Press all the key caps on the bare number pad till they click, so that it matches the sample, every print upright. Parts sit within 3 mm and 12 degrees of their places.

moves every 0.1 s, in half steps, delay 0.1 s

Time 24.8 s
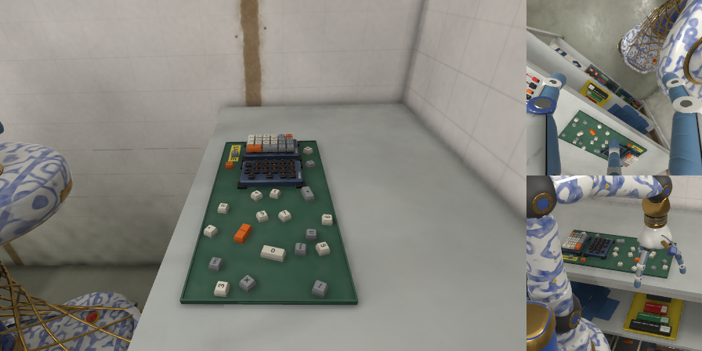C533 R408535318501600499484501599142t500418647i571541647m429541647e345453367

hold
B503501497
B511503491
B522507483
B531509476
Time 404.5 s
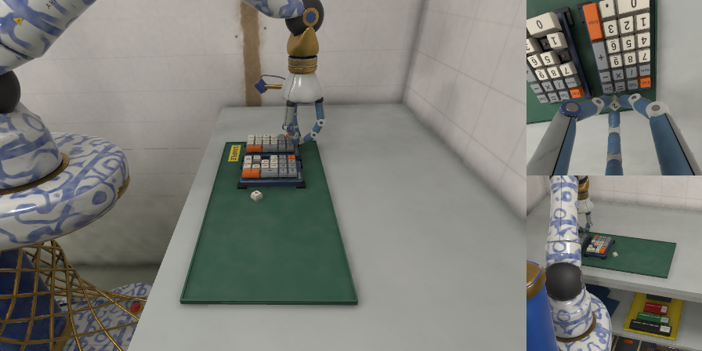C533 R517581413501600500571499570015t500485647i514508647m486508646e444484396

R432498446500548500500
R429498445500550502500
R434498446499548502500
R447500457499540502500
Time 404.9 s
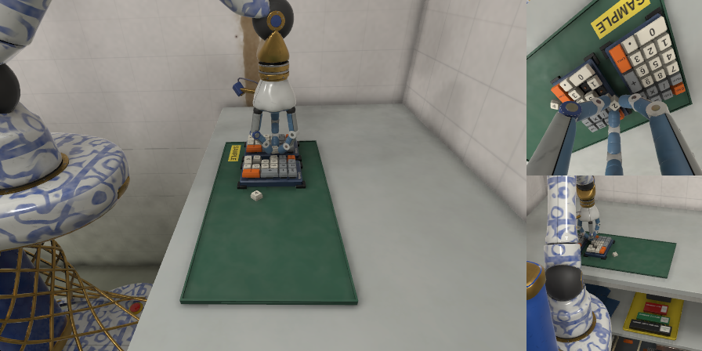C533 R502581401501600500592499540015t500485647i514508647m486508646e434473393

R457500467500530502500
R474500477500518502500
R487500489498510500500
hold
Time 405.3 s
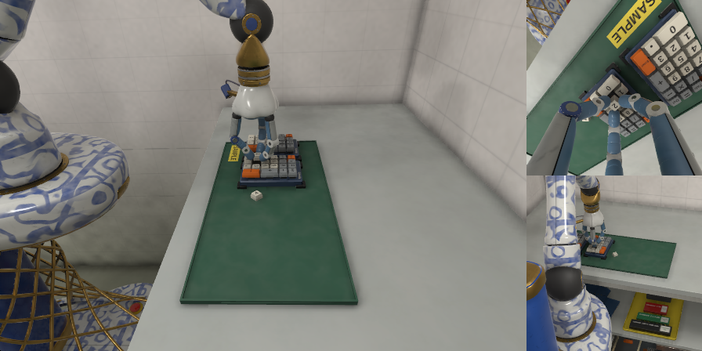C533 R496581396501600500597499525015t500485647i514508647m486508646e430470391

hold
R500502500
hold
hold
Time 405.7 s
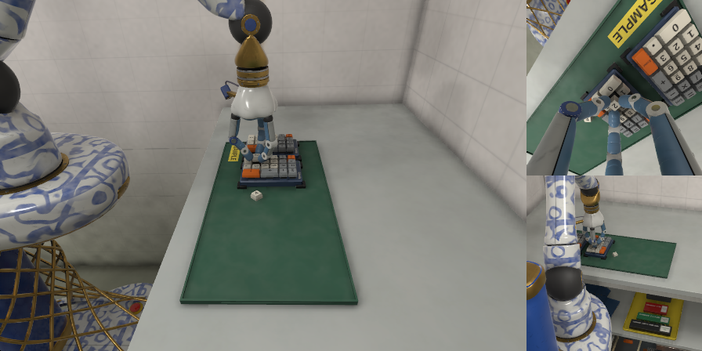C533 R496582396500600500597500524015t500485647i514508647m486508646e430470392

hold
R498500500500502500500
R498504500500504500500
hold
R500504500
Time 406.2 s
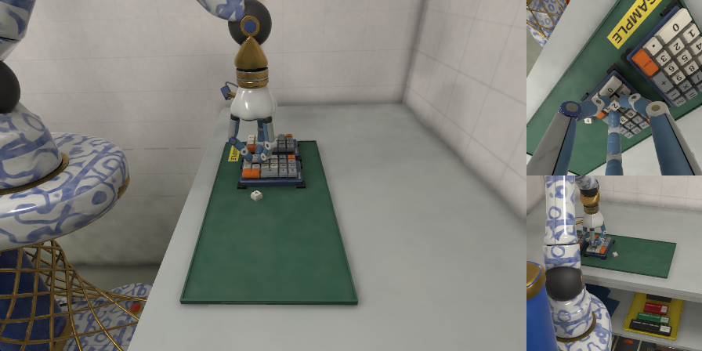C533 R495582396500600500597500523015t500485647i514508647m486508646e430470392

hold
R500502500i496498497m503498498
hold
hold
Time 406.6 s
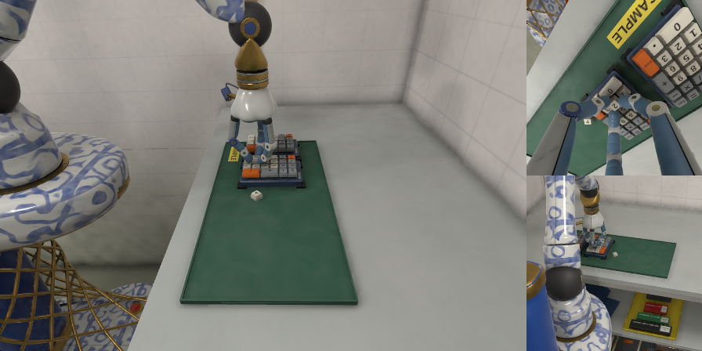C533 R495583396500600500597500523015t500485647i514508646m486508646e431470392

R500498500t500502499i497498499m503498499
R500496500t500501500i499499500m501499500
R500494500t500499500i501500500m500501500
R500494500i501501500m499501500
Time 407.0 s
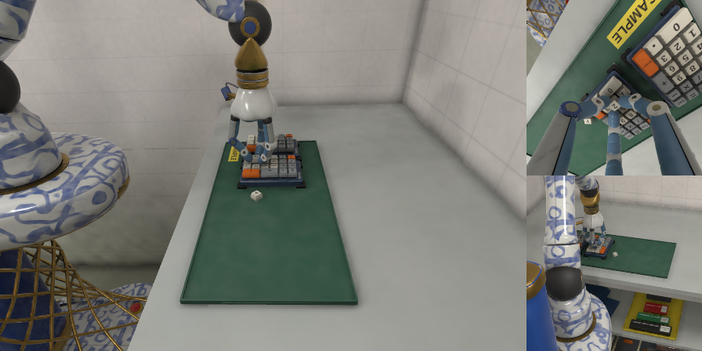C533 R495582396500600500597500523017t500484647i514508646m485508647e430470392

Rt500498500i502501500m498501500
Rt500498500
Rt500497500i501501500
hold
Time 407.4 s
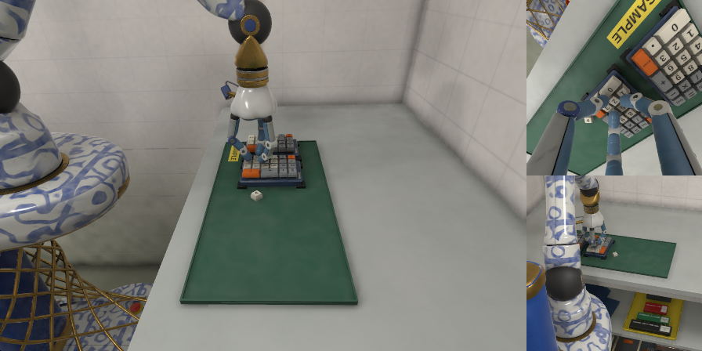C533 R495582396500600500597500523021t500481647i516509646m484509647e430470392

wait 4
Rt500505500i497498501m505497500
hold
Rt500505500i496498500m505497500
R498500500t500505500i495497500m505497500
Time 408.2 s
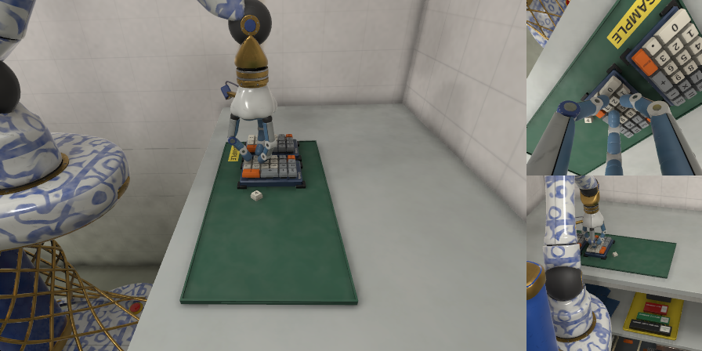C533 R495582396500600500597500523015t500485647i514508647m487507647e430470392

R498502500t500505500i495497500m505497500
Rt500505500i495497500m505497500
R502504500t500505500i495497500m506497500
R500506500502502500500t500505500i495497500
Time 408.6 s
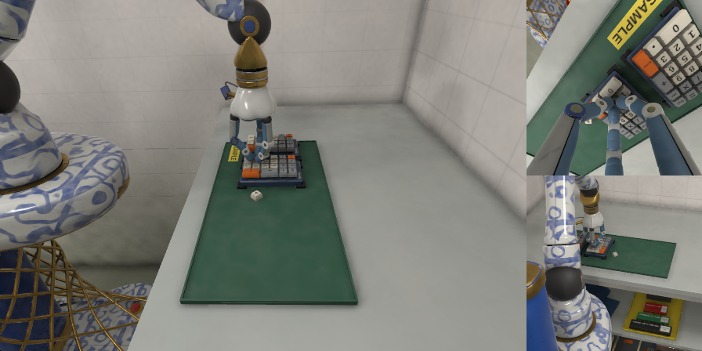C533 R495582396500600500597500523003t500491647i509505647m493504647e431470392

R500504500502510500500t500502499i497498498m503498498
R500504500500518500500t500505497i494496496m507496496
R500504500498524500500t500506497i493496496
R498504500500522500500m507496497
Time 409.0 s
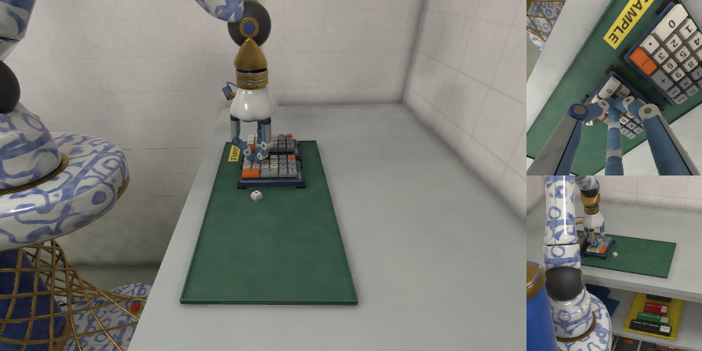C533 R495583396500600500599500513000t500492647i507504647m494503647e430470393

R498508500500514500500
R500512500t500505498i494497497
R500516500
R498518500m506497497
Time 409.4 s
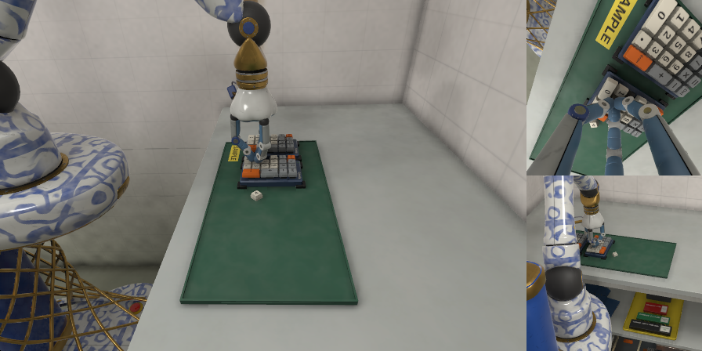C533 R496583396501600500600499505000t500492647i507503647m495503647e431471393

R498516500t500505497
Ri495497497
Rt500504497
hold
R498514500t500504498i495498498m505498498
R498506500t500498499i500501499m499502499e502504508
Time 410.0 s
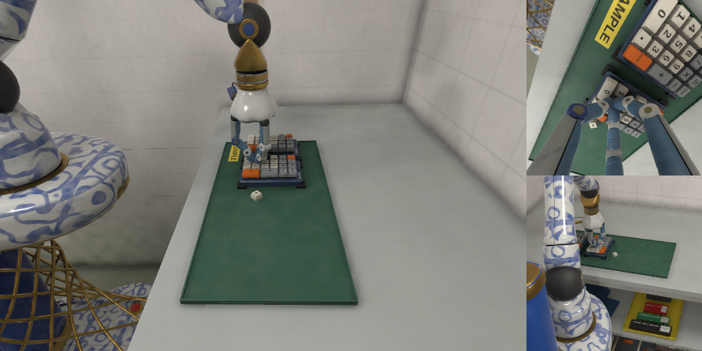C533 R496583396501600500600499505000t500492647i507503646m495503646e431471393

R498496500500498502500t500488500i510506501m489508501
R499492494500490502500t500482500i516510501m482511501
R499490486500476500500t500483501i515509501m484510501
R500494475500454500500t500491500
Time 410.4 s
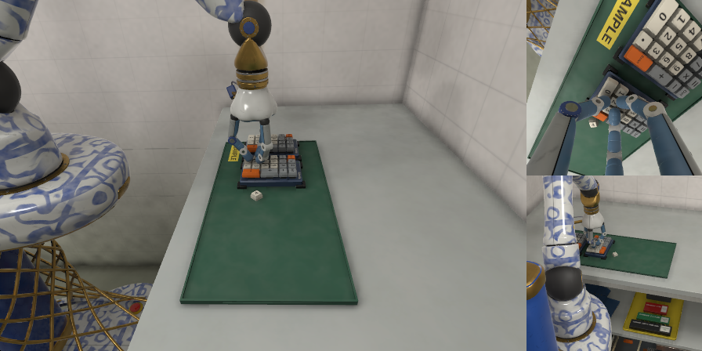C533 R495582396500600500599500511025t500478647i517509647m483510647e430470392

R502498465500432502500
R501500454500412502500m498500500
R502500446500400500500
R501498444500396500500t500501500i499500500m500499500
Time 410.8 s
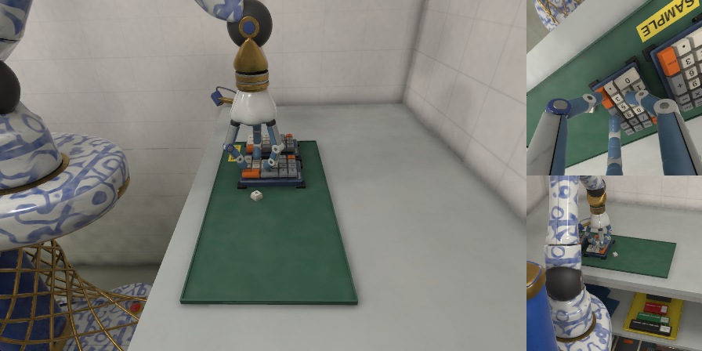C533 R496582387500600500578500562039t500473647i524513647m477514647e431469384

R500500447500400502500
R499504455500414502500
R502506465500432502500
R501514479500456500500
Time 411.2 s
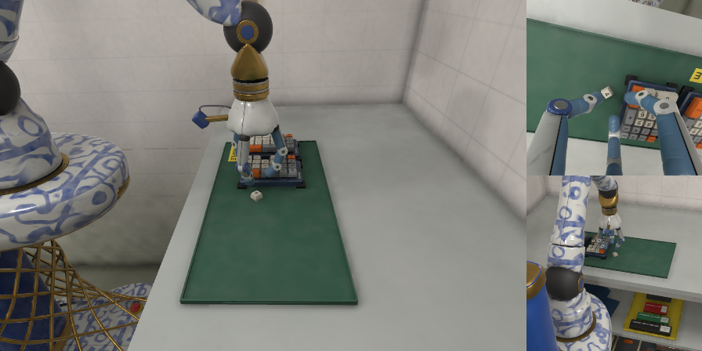C533 R496582376500600500520500598037t500473647i523513647m477513647e432470374

R500524490500478500500
R499524496500492500500
R500516498
R500508500
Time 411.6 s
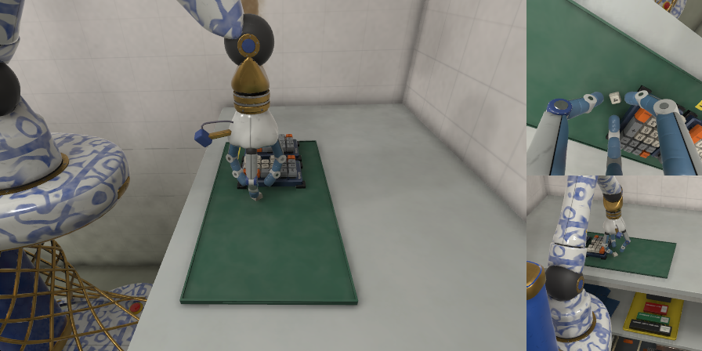C533 R496586374500600500504500600037t500474647i523513647m477513647e434471373

hold
hold
hold
R500508500t500505500i495497500m505497500
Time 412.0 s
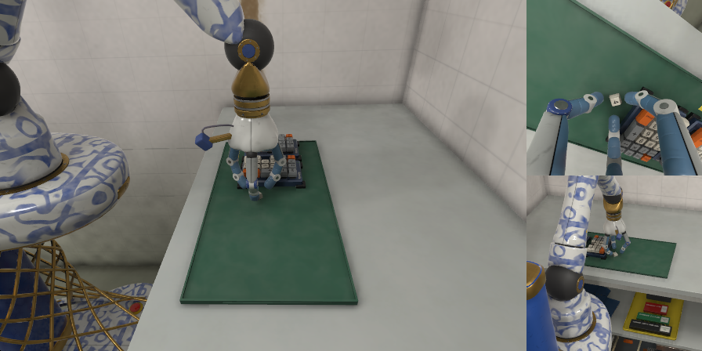C533 R496587374500600500505500600037t500474647i523513647m477513647e434471373

R500518500
R500518500t500505500i495497499m506497499
R500512500t500505500i495497499m506497499
Rt500505500i495497500m505497500
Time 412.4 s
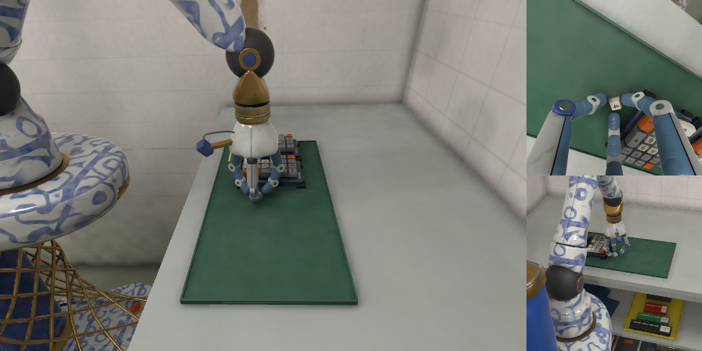C533 R496591374500600500505500600024t500480647i517510646m483510647e436473373

Rt500505500m504497500
Rt500505500i496498500m504497500
Rt500505500i495497500m505497500
Rt500501499i498499499m502499499
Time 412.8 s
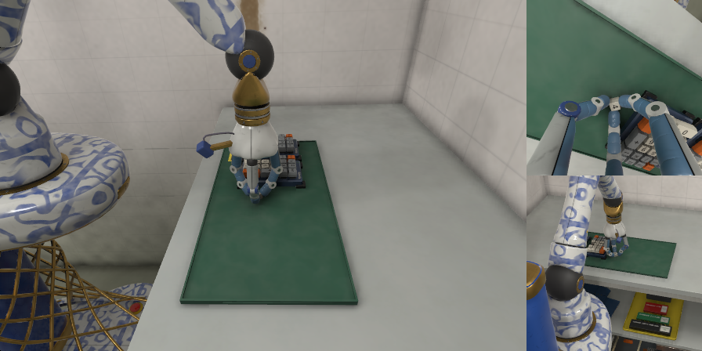C533 R496591374500600500505500600015t500484647i513508648m486508648e436473373

Rt500503498i495497497m505497497
hold
R500496498
R500490498i497498498m504498498
R500482500
